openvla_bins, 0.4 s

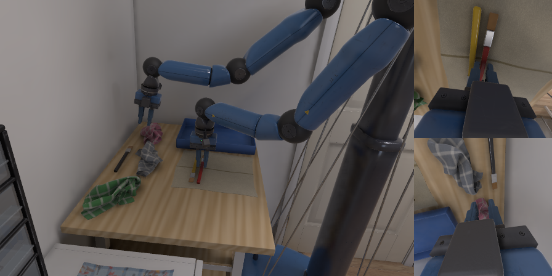R -254 -69 1114, -24 87 44, -97 -23 -7, 26. L -20 96 1053, -7 90 44, 99 11 -6, 17. Base. Camera 583, 6 -90 -44

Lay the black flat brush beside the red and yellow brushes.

128 128 128 128 128 128 71 112 115 105 128 125 134 54 128 128 128
